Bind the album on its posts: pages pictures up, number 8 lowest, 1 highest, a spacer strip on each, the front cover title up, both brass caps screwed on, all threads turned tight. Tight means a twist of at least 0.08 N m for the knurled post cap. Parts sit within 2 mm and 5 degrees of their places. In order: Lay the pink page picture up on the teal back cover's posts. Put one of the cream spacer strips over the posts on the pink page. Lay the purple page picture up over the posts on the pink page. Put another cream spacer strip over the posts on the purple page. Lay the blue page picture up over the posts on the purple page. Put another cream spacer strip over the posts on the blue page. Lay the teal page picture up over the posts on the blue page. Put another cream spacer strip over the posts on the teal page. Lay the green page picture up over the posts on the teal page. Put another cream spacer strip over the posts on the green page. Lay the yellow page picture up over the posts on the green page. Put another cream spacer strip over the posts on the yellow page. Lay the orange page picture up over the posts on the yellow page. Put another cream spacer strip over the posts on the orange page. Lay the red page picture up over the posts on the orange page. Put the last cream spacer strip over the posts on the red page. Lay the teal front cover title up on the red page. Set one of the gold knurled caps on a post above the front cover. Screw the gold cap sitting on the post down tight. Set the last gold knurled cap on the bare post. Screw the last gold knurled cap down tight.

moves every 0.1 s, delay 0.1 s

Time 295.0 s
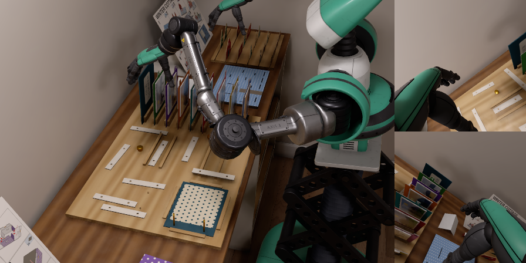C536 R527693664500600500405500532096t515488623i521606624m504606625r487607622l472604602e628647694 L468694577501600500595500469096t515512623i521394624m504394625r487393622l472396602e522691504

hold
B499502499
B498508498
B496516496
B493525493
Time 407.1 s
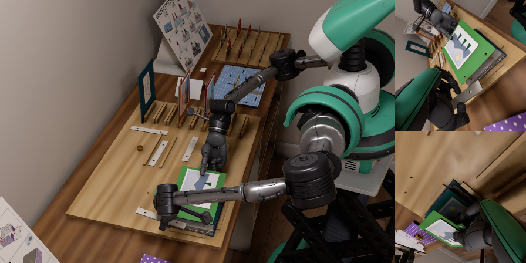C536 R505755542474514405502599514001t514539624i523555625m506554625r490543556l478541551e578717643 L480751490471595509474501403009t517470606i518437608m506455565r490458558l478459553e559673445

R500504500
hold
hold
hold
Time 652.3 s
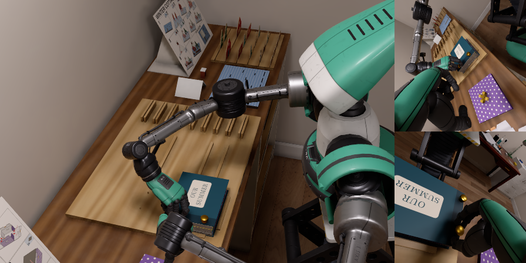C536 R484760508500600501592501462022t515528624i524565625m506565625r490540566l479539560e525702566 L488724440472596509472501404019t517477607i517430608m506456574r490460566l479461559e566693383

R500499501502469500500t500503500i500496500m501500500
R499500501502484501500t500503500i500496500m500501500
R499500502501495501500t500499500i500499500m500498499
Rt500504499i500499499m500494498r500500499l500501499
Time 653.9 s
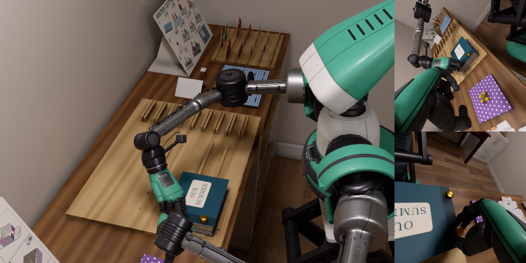C536 R484760509499600503550503413015t515531624i523561625m506562625r490540557l479540552e528703581 L488723440472595509472501404019t517477607i517430608m506456574r490460566l479461559e566693383

R502500499499552501500r500501499l500501499
R502500499499549501500e513482531
R502500499499545501500
R502500499499541501500t502511497r500502499
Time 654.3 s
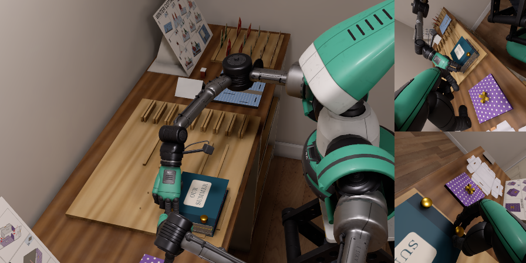C536 R484760508499600503480503402015t514531624i523561624m506562625r490541556l478541551e534698598 L488723440472596509472501404019t517477607i517430608m506456574r490460566l479461559e566693383

R502500499499539501500e503491506
R502500498500540500500
R501500499500541501500
R501500499500545501500
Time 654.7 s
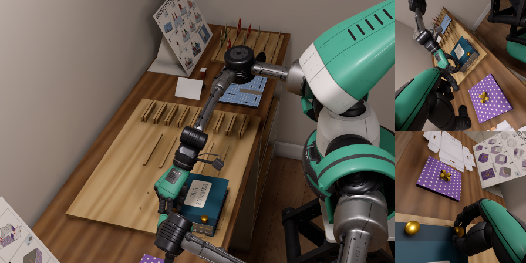C536 R485760508500600502430502429015t514531624i523561625m506562626r490543556l478541551e535694601 L488724440472596509472501404019t517477607i517430608m506456574r490460566l479461559e566693383

R500500499501550501500
R500500498501553501500e484508468
R500499498501553502500
R499499499501553502500
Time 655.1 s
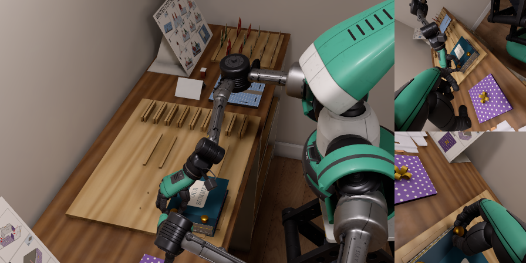C536 R485760508500600501400500491015t514532624i523561625m506562626r490543556l478541551e531697594 L488724440472596509472501404019t517477607i517430608m506456574r490460566l479461559e566693383

R499499499501552501500t501508498i500497499m500494497e488510453
R499499499501546501500t500503499i500499500m500498499
R500498499501536501500t500500499i500501500m500501500
R500499500501522500500t500499500i500502500m500501500
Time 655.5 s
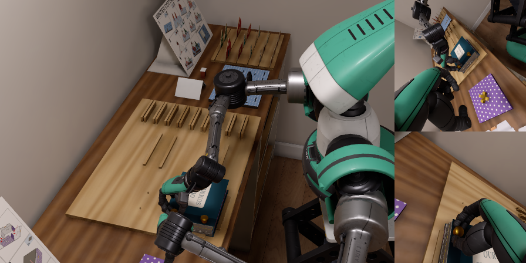C536 R484760507499600501417499556016t514531624i523561625m506563626r490543556l478541551e526701577 L488723440472595509472501404019t517477607i517430608m506456574r490460566l479461559e566693383

R500499500t501498500i500502500m500501500
Rt501498500i500502500m500502500
Rt500496500i500504500m500504500
Rt500497500m500505500r500499501l500499501
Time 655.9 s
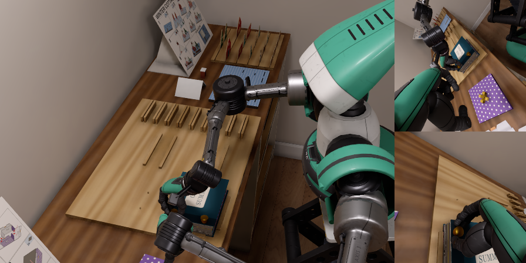C536 R484760507500600502425499566021t514529624i523564625m506565626r490543556l478541551e526703572 L488724440472596509472501404019t517477607i517430608m506456574r490460566l479461559e566693383

R501500500501499500500i500503500r500499502l501498503
R501500500500489500500t501499501i500502501r500498506l500498505
R501500500500476500500t501499501r500499504e501491521
R501500501500462499500i500501500l500500502
